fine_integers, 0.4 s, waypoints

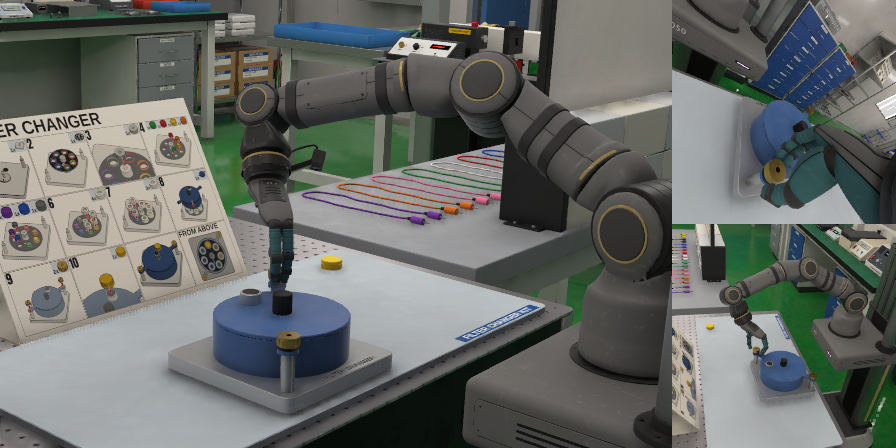R 501 134 105, 1 0 -100, -75 66 -1, 34, tips 13 16 105, 20 63 105, 6 63 105. Base. Camera -423 1173 537, 60 -76 -26, -77 -63 4
50097,13374,10451,-12897,28541,-34,3418,1270,1588,10468,1977,6263,10506,562,6270,10540,0,0,0

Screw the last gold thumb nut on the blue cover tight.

49992,13283,10451,-16638,26666,-36,1791,1279,2519,10472,1976,5554,10507,561,5334,10544,2,-8,1
